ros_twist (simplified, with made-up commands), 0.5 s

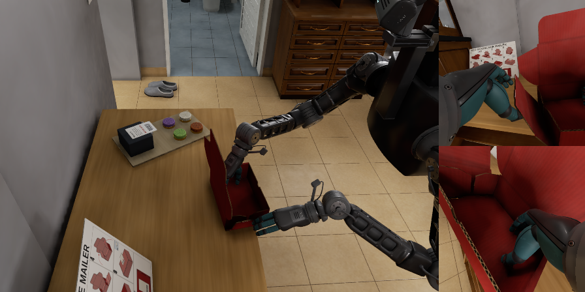R 560 -63 16, -4 6 -100, 78 63 1, 61, tips 15 9 124, 24 85 125, 6 85 125, -10 40 66. L 482 191 127, 50 -29 -82, -84 -41 -37, 69, tips 15 -5 124, 21 -89 125, 4 -90 126, -13 -90 121. Base. Camera 719 830 1017, -9 -75 -66, -100 8 5

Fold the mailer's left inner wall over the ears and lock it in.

right_twist: {linear: {x: 0.000, y: 0.000, z: 0.000}, angular: {x: 0.00, y: 0.00, z: 0.00}}
right_gripper: {position: 0.066}
right_thumb: {thumb_x: -0.001, thumb_y: -0.002, thumb_z: 0.000}
right_index: {index_x: 0.000, index_y: 0.000, index_z: 0.000}
right_middle: {middle_x: 0.003, middle_y: -0.001, middle_z: 0.000}
right_ring: {ring_x: 0.000, ring_y: 0.000, ring_z: 0.000}
left_twist: {linear: {x: 0.002, y: -0.019, z: -0.007}, angular: {x: 0.01, y: 0.07, z: 0.01}}
left_gripper: {position: 0.070}
left_thumb: {thumb_x: 0.000, thumb_y: 0.003, thumb_z: 0.000}
left_index: {index_x: 0.000, index_y: 0.000, index_z: 0.000}
left_middle: {middle_x: 0.000, middle_y: 0.000, middle_z: 0.000}
left_ring: {ring_x: 0.000, ring_y: 0.000, ring_z: 0.000}
cmd_vel: {linear: {x: 0.000, y: 0.000}, angular: {z: 0.000}}
